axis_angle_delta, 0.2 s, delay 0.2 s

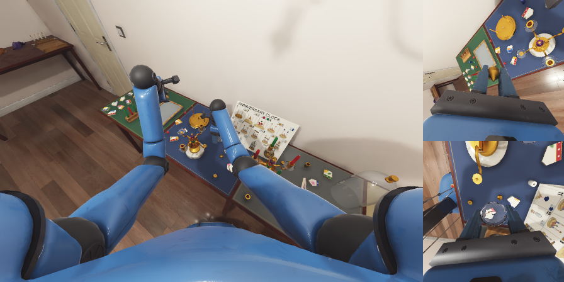R 613 -37 1002, -9 0 -100, 94 -33 -8, 54. L 673 216 1252, 61 0 -80, -78 -17 -60, 25. Base. Head -1 54. Camera 104 0 1681, 58 -1 -81, -1 -100 0

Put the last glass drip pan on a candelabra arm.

right position: -1.4 5.7 -0.5; rotation: 0.06 -0.37 0.93 14.0; gripper: 4.9
left position: 0.0 0.0 0.1; rotation: -0.03 -0.97 -0.26 0.1; gripper: 2.1
base: 0.0 0.0 0.0
